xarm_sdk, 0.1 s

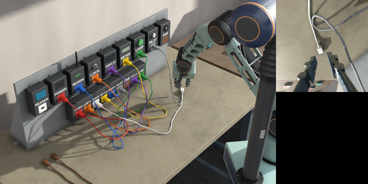R 593 218 66, 55 -12 -83, 21 98 0, 32. Base. Camera -1042 616 1209, 81 -9 -58, -12 -99 0
arm.set_servo_cartesian([593.4, 218.3, 66.4, -179.9, 34.1, 168.1])
arm.set_gripper_position(196)
base.move(0.0, 0.0, 0.0)

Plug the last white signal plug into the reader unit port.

arm.set_servo_cartesian([597.5, 218.3, 63.0, -180.0, 34.4, 168.1])
